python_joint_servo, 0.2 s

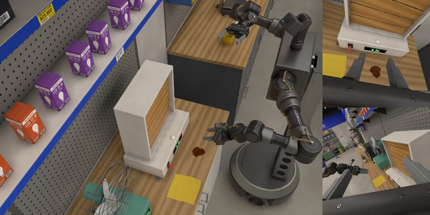R joints 91 15 -43 133 -63 -29 -41, 404 92 1469, 34 94 -7, 92 -35 -17, 110. L joints 90 119 -82 127 -43 5 -81, 370 569 1207, 79 -15 -59, -11 -99 10, 46. Torso joints 859. Camera 136 1565 2572, 29 -60 -75, -92 -38 -6
right.servo_j([1.595, 0.254, -0.750, 2.322, -1.107, -0.511, -0.710])
right.gripper.move(0.110)
left.servo_j([1.574, 2.085, -1.434, 2.217, -0.744, 0.096, -1.416])
left.gripper.move(0.046)
torso.move(0.859)

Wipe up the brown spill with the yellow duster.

right.servo_j([1.596, 0.254, -0.749, 2.321, -1.107, -0.510, -0.710])
left.servo_j([1.570, 2.033, -1.578, 2.135, -0.682, -0.031, -1.437])
